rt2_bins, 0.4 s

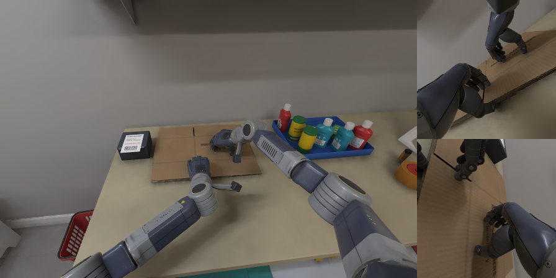R 738 -145 28, 36 -14 -92, 49 87 6, 57, tips 15 11 125, 21 83 126, 4 83 125, -13 83 122, -27 86 109. L 625 -46 28, 50 0 -87, -87 0 -50, 36, tips 15 -21 124, 21 -72 126, 4 -73 125, -12 -73 122, -27 -75 109. Base. Head -6 39. Camera 117 -10 599, 78 -9 -62, -11 -99 0

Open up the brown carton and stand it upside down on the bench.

0 128 128 128 128 128 128 106 128 128 128 128 128 128 128 128 128 128 128 128 128 128 128 128 128 138 128 90 128 193 128 128 128 128 128 128 128 128 128 128 128 128 128 128 128 128 128 128 128 128
